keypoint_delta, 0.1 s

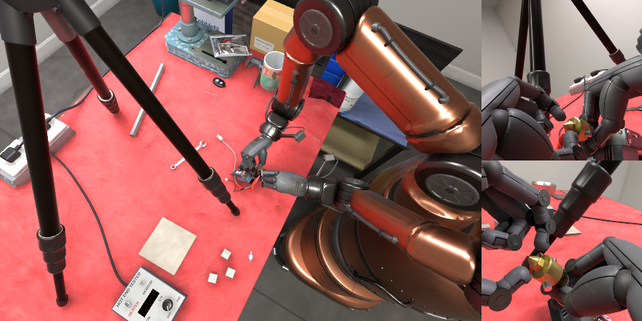R 81 647 242, 8 71 -70, -95 -16 -27, 0, tips 13 41 101, 19 36 103, 4 31 99, -8 37 47. L 100 608 236, -59 70 41, 79 59 14, 7, tips 15 -25 91, 15 -54 92, 5 -37 62, -8 -34 56. Camera 1466, 6 91 41, 100 -6 0

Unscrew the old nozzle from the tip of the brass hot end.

R500500500500500500500500500t511529480i491477483m499494496r500499500 L499498500499507490500494513t500501500i501500500m500500499r500500500
